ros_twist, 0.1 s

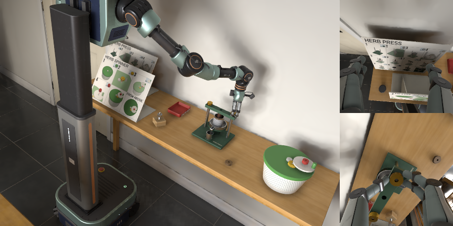R 449 -629 974, 0 0 -100, -86 -51 0, 29, tips 0 -24 145, 12 22 146, -12 22 147. L 441 259 1162, 50 2 -87, 5 -100 0, 126, tips 0 75 145, 12 -74 147, -12 -74 147. Base. Camera -927 -1119 1862, 69 46 -55, 60 -79 10

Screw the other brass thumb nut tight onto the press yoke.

right_twist: {linear: {x: 0.000, y: 0.000, z: 0.000}, angular: {x: 0.03, y: -0.02, z: 2.15}}
right_gripper: {position: 0.031}
right_thumb: {thumb_x: 0.000, thumb_y: 0.000, thumb_z: 0.000}
right_index: {index_x: 0.000, index_y: 0.000, index_z: 0.000}
right_middle: {middle_x: 0.000, middle_y: 0.000, middle_z: 0.000}
left_twist: {linear: {x: 0.000, y: 0.000, z: 0.000}, angular: {x: 0.00, y: 0.00, z: 0.00}}
left_gripper: {position: 0.126}
left_thumb: {thumb_x: 0.000, thumb_y: 0.000, thumb_z: 0.000}
left_index: {index_x: 0.000, index_y: 0.000, index_z: 0.000}
left_middle: {middle_x: 0.000, middle_y: 0.000, middle_z: 0.000}
cmd_vel: {linear: {x: 0.000, y: 0.000}, angular: {z: 0.00}}
